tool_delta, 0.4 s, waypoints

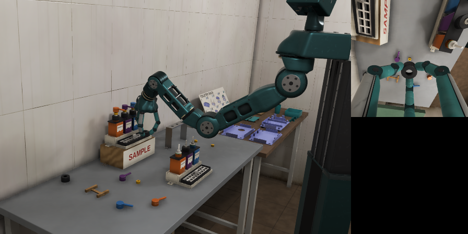R -100 486 1445, 0 100 0, 66 0 -75, 30, tips 0 -24 152, 19 11 152, -21 12 152. Base. Camera 702, 2 28 96, 100 -6 0

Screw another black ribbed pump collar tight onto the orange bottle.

R499500500500500500485t500511495i490493495m512490494 B399500500
